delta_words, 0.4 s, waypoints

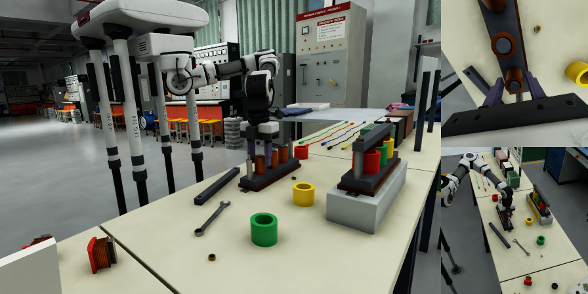R 105 240 742, 0 100 0, 72 0 -69, 47. Base. Camera 312, -2 25 97, 100 7 0

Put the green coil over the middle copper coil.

R left 1 up 58 near 12 tipaway 0 open 25 B500500500
